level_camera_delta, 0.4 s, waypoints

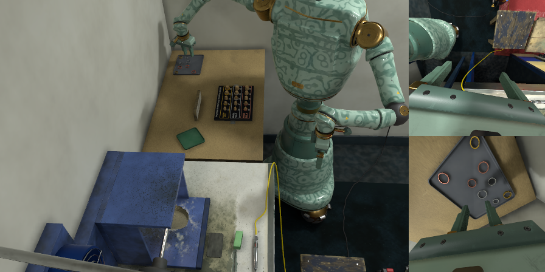R -215 1283 1898, 9 99 13, -84 1 55, 37. L 348 1219 1022, 1 100 0, -31 0 -95, 110. Base. Camera 1358, -7 72 69, 100 10 0

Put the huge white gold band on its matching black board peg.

R488511513500498501500 L500500500 B500500500
